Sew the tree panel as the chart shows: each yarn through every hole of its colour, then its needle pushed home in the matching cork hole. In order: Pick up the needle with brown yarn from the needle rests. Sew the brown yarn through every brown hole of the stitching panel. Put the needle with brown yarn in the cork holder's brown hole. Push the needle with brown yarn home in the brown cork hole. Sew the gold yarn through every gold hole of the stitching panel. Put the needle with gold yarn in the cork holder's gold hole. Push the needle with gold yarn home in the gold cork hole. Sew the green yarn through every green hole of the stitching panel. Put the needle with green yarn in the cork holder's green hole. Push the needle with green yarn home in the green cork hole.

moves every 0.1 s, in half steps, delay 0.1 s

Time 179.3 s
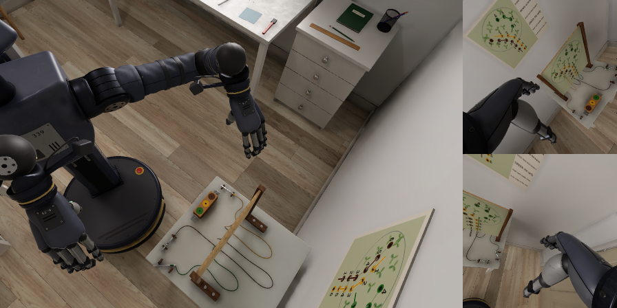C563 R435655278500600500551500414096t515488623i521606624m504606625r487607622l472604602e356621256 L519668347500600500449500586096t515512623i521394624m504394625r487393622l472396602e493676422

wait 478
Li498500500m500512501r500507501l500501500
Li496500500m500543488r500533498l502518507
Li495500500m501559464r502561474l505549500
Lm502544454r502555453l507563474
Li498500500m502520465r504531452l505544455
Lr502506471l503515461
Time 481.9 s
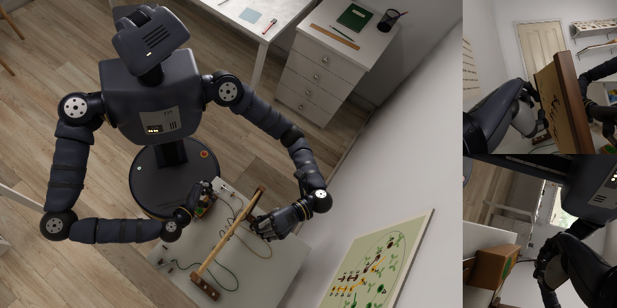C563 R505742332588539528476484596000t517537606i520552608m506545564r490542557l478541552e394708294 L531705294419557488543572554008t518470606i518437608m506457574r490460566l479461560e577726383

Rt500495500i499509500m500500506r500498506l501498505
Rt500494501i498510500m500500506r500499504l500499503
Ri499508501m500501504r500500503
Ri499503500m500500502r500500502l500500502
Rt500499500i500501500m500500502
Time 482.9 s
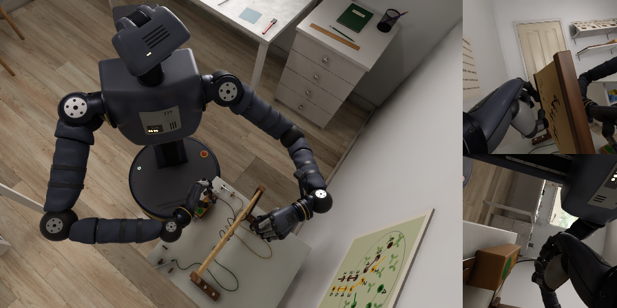C563 R505742332588539528476484596007t517531606i518563608m507544574r490540566l479540559e394708294 L531705294419557488543572554008t518470606i518437608m506457574r490460566l479461560e577726383

R492494498
R488486497
R492482494
R500478492
R509482485
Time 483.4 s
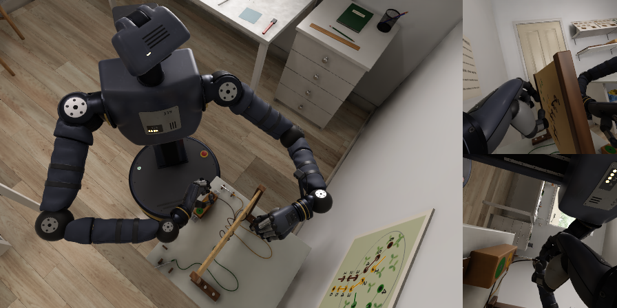C563 R503739331588539528476484596007t517531606i518563608m507543574r490540566l478539560e392707294 L531705294419557488543572554008t518470606i518437608m506457574r490460566l479461560e577726383

R517492479
R515500481
R508500492
hold
hold
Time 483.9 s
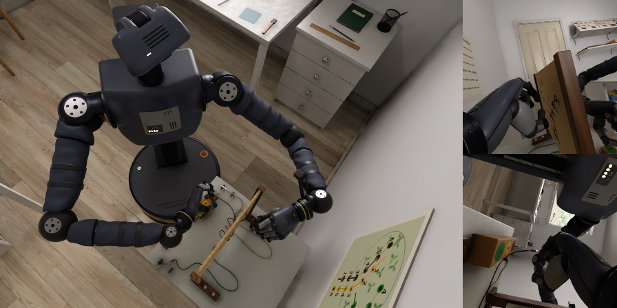C563 R506738328588539528476484596007t517531606i518563608m507543574r490540566l478539560e394706293 L531705294419557488543572555008t518470606i518437608m506457574r490460566l479461560e577726383

R500500500
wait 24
R498504500
R496508502
R496510502
R498510500
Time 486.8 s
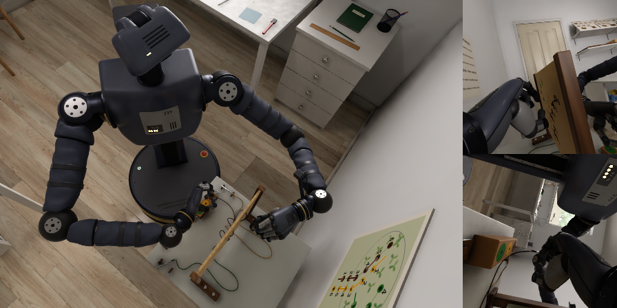C563 R505738328588539528476484596007t517531606i518563608m507543574r490540566l478539560e394706293 L531705294419557488543572554008t518470606i518437608m506457574r490460566l479461560e577726383

R500512500
R500514500
R500514500i500499500
R500514500
R500512500i500498500
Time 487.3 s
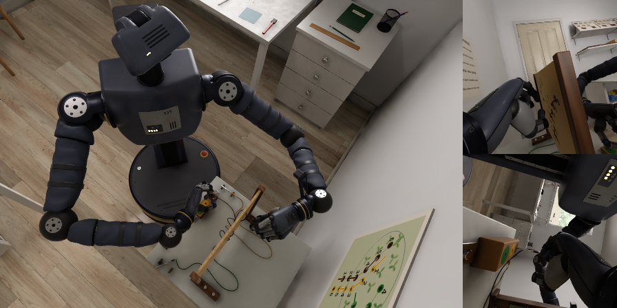C563 R505740328588538529476483596008t517531606i518565608m507543574r490540566l478539560e394707294 L531705294419557488543572554008t518470606i518437608m506457574r490460566l479461560e577726383

R500508500
R500496500i500497500
R502482500
R502482500i500498500
R500490500i500500501
Ri500501500
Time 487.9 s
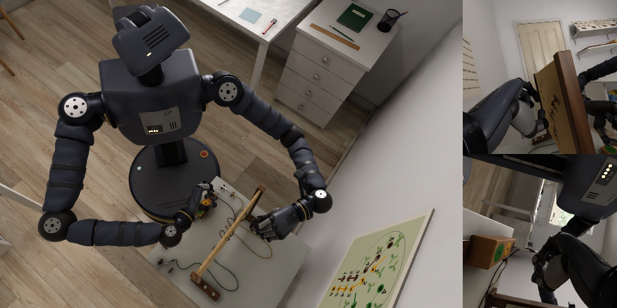C563 R505737328588539528476484596007t517531606i518562608m507543574r490540566l478539560e394706293 L531705294419557488543572555008t518470606i518437608m506457574r490460566l479461560e577726383

hold
hold
hold
hold
hold
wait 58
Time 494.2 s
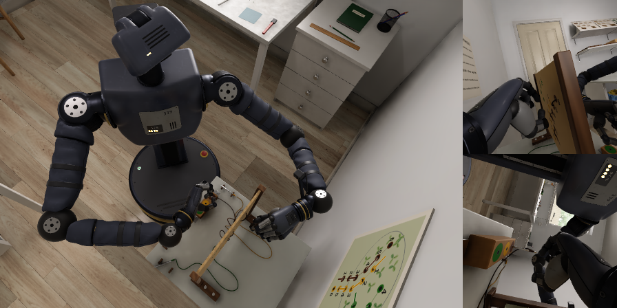C563 R505737328588539528476484596007t517531606i518563608m507543574r490540566l478539560e394706293 L531705294419557488543572554008t518470606i518437608m506457574r490460566l479461560e577726383

hold
hold
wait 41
R490476497t500499500i500501500
R482456493500500502500
R481462489497500516500
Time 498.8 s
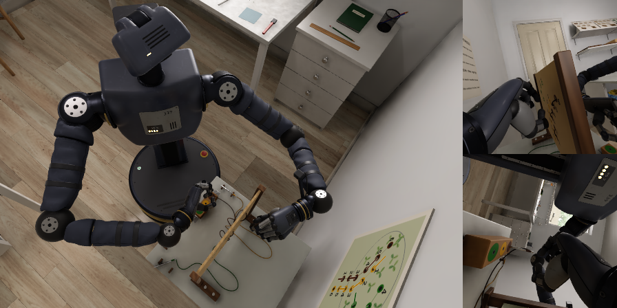C563 R504734327588539528476484596008t517530606i518563608m507543574r490540566l478539560e393705293 L531705294419557488543572555008t518470606i518437608m506457574r490460566l479461560e577726383

R485480487494500534500
R491492486490502547500
R497500488489504551500
R499502488489506553500e550408497
R502500492489508553500
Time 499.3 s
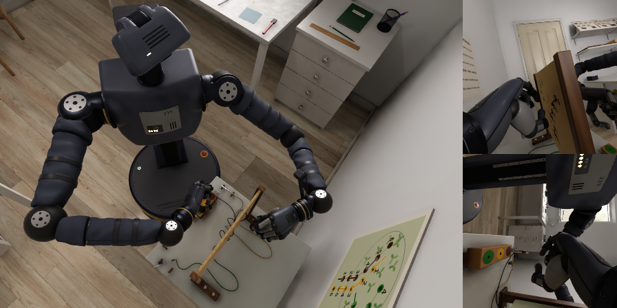C563 R501731324569569523484484597009t517530606i518564608m507543574r490540566l478539560e396687290 L531705294419557488543572554008t518470606i518437608m506457574r490460566l479461560e577726383

R504502494487514551500
R506504500487518549500
R512508503486522547500
R520514509486526543500
R531522516490534539500
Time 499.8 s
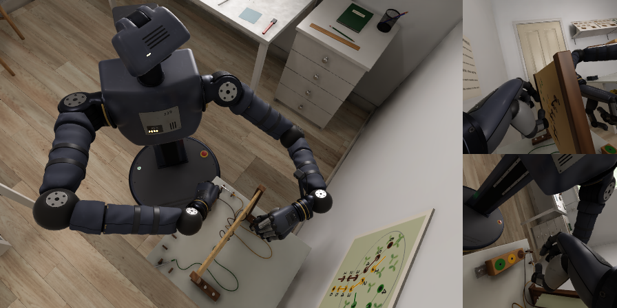C563 R501734323533594505505493600009t517530606i518564608m507543574r490540566l478539560e412665294 L531705294419557488543572554008t518470606i518437608m506457574r490460566l479461560e577726383

R543530526494540534500
R556540533497544528500
R566548539501548522500e571518520
R574556544507550514500e560558507
R574558544510546507500e552574503
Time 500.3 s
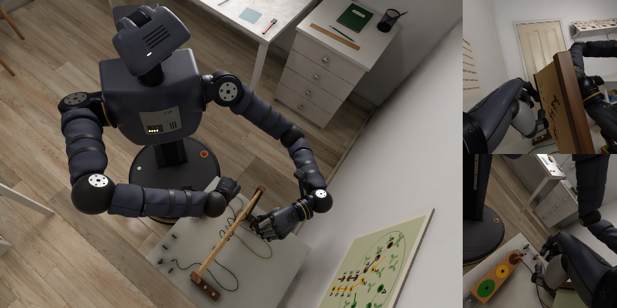C563 R514745330504600496544502590009t517530606i518564608m507543574r490540566l478539560e433660301 L531705294419557488543572554008t518470606i518437608m506457574r490460566l479461560e577726383

R550538527506528504500e528550503
R519512511502510500500
hold
hold
hold
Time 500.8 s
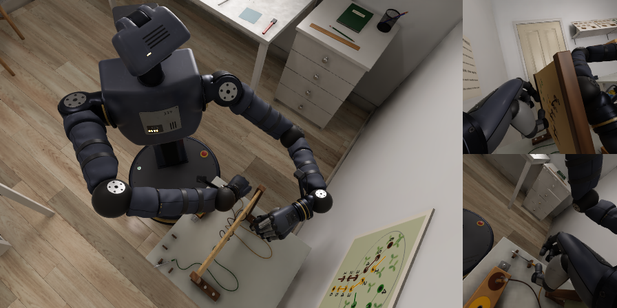C563 R523751336501600499559500581009t517530606i518564608m507543574r490540566l478539560e440670302 L531705294419557488543572554008t518470606i518437608m506457574r490460566l479461560e577726383

hold
hold
hold
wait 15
R492512504e494512494
R487524511e491526490
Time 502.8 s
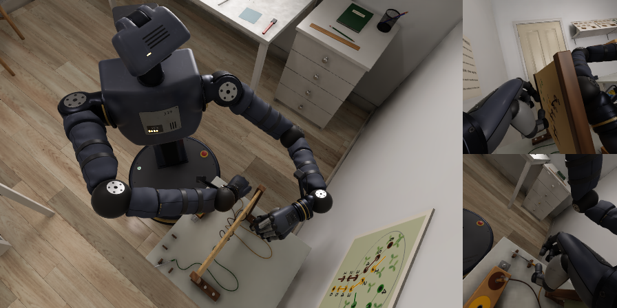C563 R523751336502600499559500581009t517530606i518564608m507543574r490540566l478539560e440670302 L531705294419557488543572554008t518470606i518437608m506457574r490460566l479461560e577726383

R487530511500498500500e487534489
R490530509e489534491
R494526504e492532492
R498524502e498528496
R500520500e500526498
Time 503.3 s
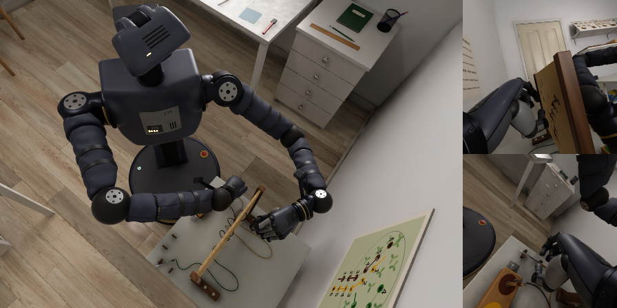C563 R520758338502600499558500581009t517530606i518564608m507543574r490540566l478539560e438678299 L531705294419557488543572554008t518470606i518437608m506457574r490460566l479461560e577726383

R500514500e498520498
R500508500
hold
R500500500
hold
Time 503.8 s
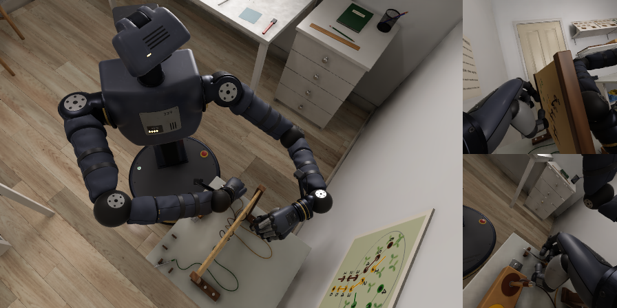C563 R520762338501600499558500581009t517530606i518564608m507543574r490540566l478539560e437682299 L531705294419557488543572554008t518470606i518437608m506457574r490460566l479461560e577726383

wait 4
R498498500t500505500i500495500
Re494512496
Ri500495500
Rt500502500i501495500
Ri501495500
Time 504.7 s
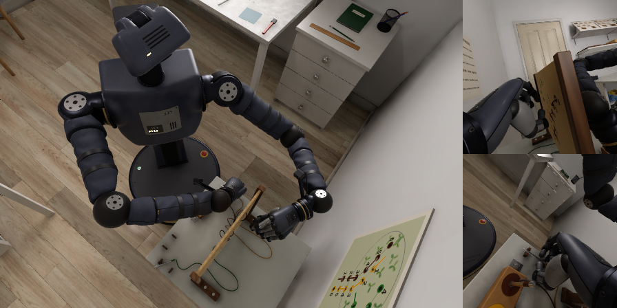C563 R520761338501600499558500581002t517534606i518559608m507543574r490540566l478539560e437684299 L531705294419557488543572554008t518470606i518437608m506457574r490460566l479461560e577726383

Rt500501500i501495500
Rt500502500i500495500
Rt500503500
Rt500503500i500500499
Rt500504500
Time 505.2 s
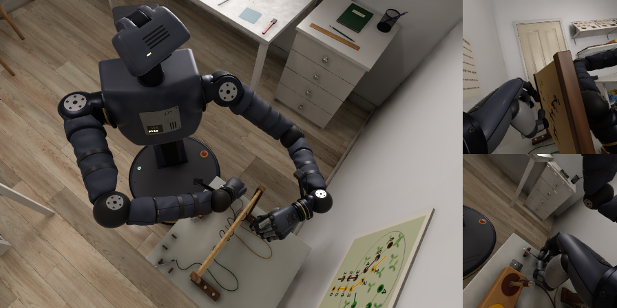C563 R520761338501600499558500581000t517537607i519553609m507543574r490540566l478539560e437684299 L531705294419557488543572554008t518470606i518437608m506457574r490460566l479461560e577726383

Rt500501499i500497499
Rt501502498i501494498m500500497r500500498l501501498
Rr500500497
Rt500503498m500500497l501500497
Rm500500497r500500497l500500498
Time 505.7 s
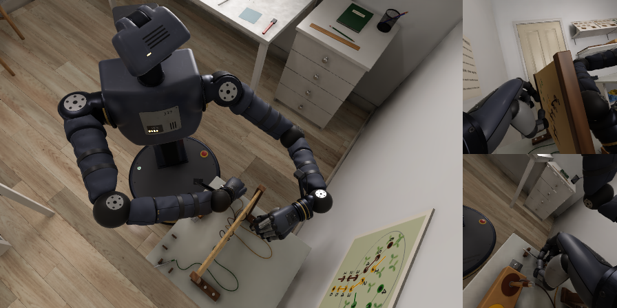C563 R520761338501600499558500581000t518538606i519552608m507543572r490540564l479540558e437684299 L531705294419557488543572554008t518470606i518437608m506457574r490460566l479461560e577726383

Rm500500497r500500497l500500498
Rm500500497l500500498
Rm500500497r500500497l501501498
hold
Rm500500497r500501498l500501498
hold
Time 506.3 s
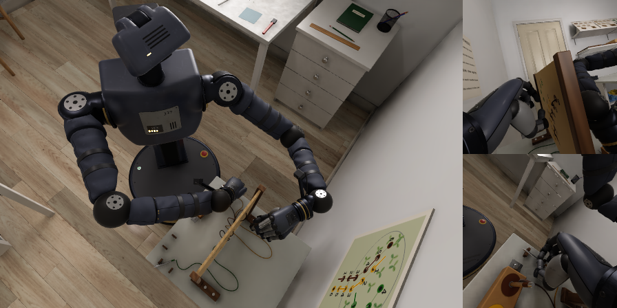C563 R520761338501600499558500581000t517539606i519552608m507544566r490540559l479541554e437684299 L531705294419557488543572554008t518470606i518437608m506457574r490460566l479461560e577726383

hold
R498494500m500501499r500501499
R498488500e492500496
R500480498e494506496
R500476500e492502496
R500472500e494504496
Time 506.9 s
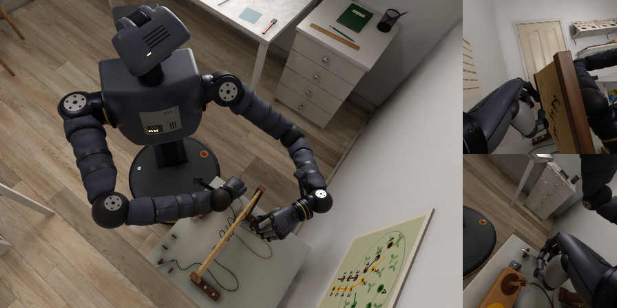C563 R520759337501600499558500581000t517538606i519552608m507544564r490542558l478541553e436684298 L531705294419557488543572554008t518470606i518437608m506457574r490460566l479461560e577726383

R502472502e494508496
R500482502
hold
hold
hold
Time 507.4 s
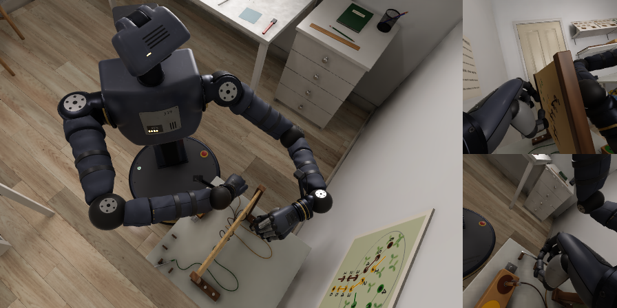C563 R520754338501600499558500581000t517538606i519552608m507544564r490542558l478541553e434685297 L531705294419557488543572554008t518470606i518437608m506457574r490460566l479461560e577726383

hold
hold
hold
hold
hold
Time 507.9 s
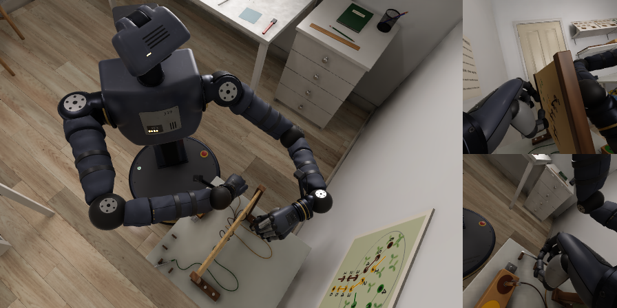C563 R520754338501600499558500581000t517538606i519552608m507544564r490542558l478541553e434685297 L531705294419557488543572554008t518470606i518437608m506457574r490460566l479461560e577726383

hold
hold
hold
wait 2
R498476492491482488500e488508495 L498500500499488482500
R495452486483464479500e473514489 L496500500498476462500
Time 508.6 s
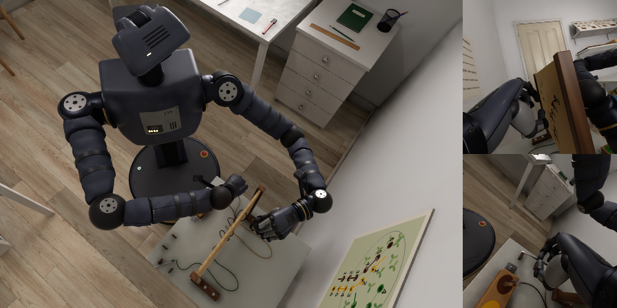C563 R520754338501600499558500581000t517538606i519552608m507544564r490542558l478541553e434685297 L531705294419557488543572554008t518470606i518437608m506457574r490460566l479461560e577726383

R493444484479458475500t502503499r500501499l500501499e475506489 L492500500500472454500e536444536
R493448486479460475500 L490502497500472456500e530444528
R495452484477460475500 L481512485500478466500e516462507
R497456484477458475500 L473518477499484478500
R497460484477458475500 L479512481499492490500
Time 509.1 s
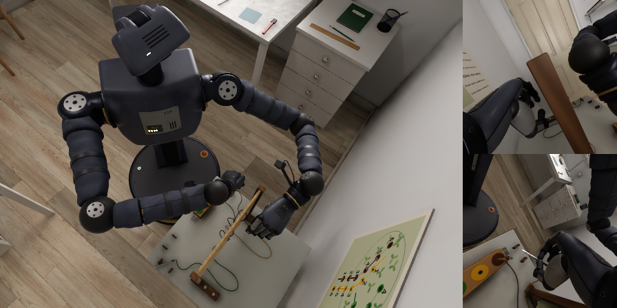C563 R520740333526595485527507596000t518538606i519552608m507544564r490542557l478542552e428684295 L530707292449581473552555565008t518470607i518437608m506457574r490460566l479461560e584715389

R495462486477460475500
R497466488477460475500
R497470490477460477500
R497474488475460477500
R497476486475460475500
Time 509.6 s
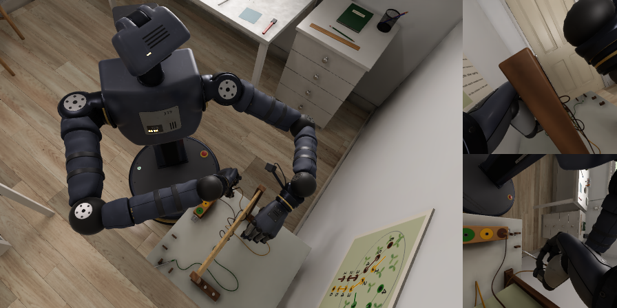C563 R520730329554582481493526596000t518538606i519552608m507544564r490542557l478542552e424682294 L527709290453583471552553567008t518470607i518437608m506457574r490460566l479461560e584714388

R499480488475460475500
R499484490475462477500
R499486488473462477500
R497488488473460477500
R497492488473460477500
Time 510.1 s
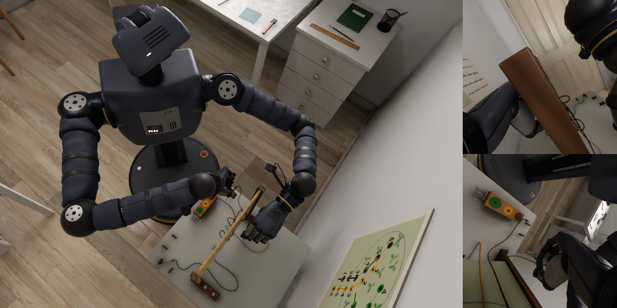C563 R521724326576563488469553579000t518538606i519552608m507544564r490542557l478542552e419682292 L527709290453583471552553567008t518470607i518437608m506457574r490460566l479461560e584714388

R497492488473462477500
R495494488471462478500
R495494486471460478500
R493494486471460480500
R489494483469462482500 L500500500
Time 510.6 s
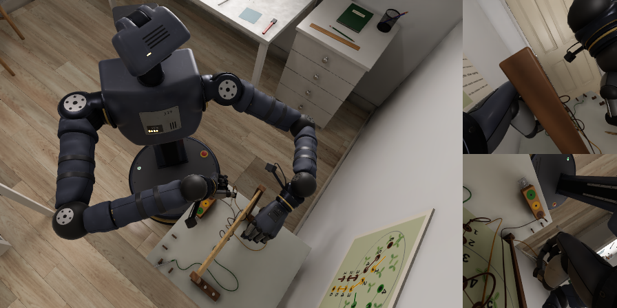C563 R520721324590544505459578548000t518538606i519552608m507544564r490542557l478542552e413685291 L527709290453583471552553567008t518470607i518437608m506457574r490460566l479461560e584714388

R485490481467462484500
R481482477467460486500
R470468470469458488500t500504498
R462458462470460492500
R460448454474466495500
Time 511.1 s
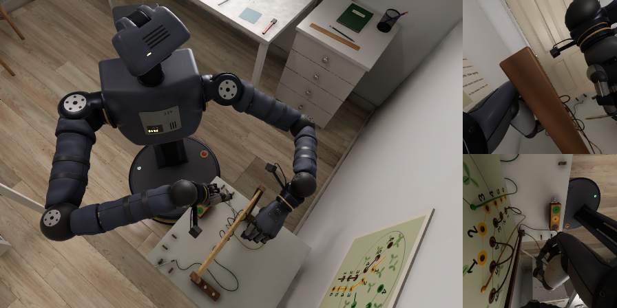C563 R515717319589535528462592508000t518538606i519552608m507544564r490542557l478542552e406685290 L527709290453583471552553567008t518470606i518437608m506457574r490460566l479461560e584714388

R465446452480472499500
R488466455488484503500
R512490463
R517500479
hold
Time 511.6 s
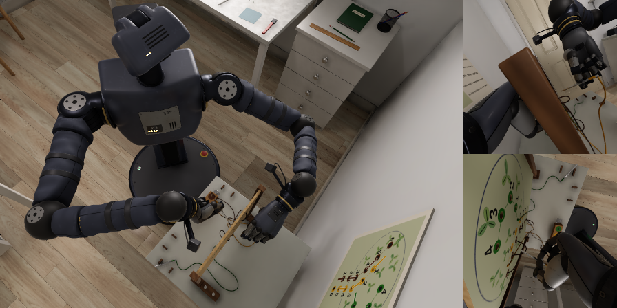C563 R510707307583539540463592486000t518538606i519552608m507544564r490542557l478542552e402680290 L527709290453583471552553567008t518470607i518437608m506457574r490460566l479461560e584714388

hold
hold
hold
hold
R500500500500500498500
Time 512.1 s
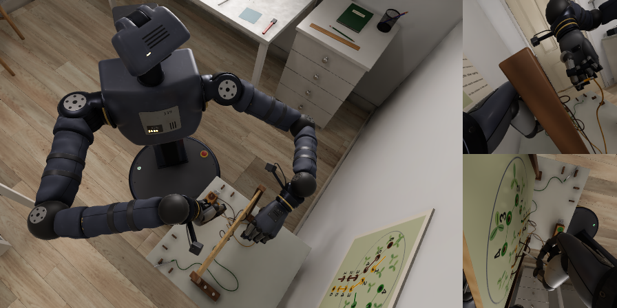C563 R511707306583539539463592486000t518538606i519552608m507544564r490542557l478542552e402680290 L527709290453583471552553567008t518470607i518437608m506457574r490460566l479461560e584714388

hold
hold
hold
hold
hold
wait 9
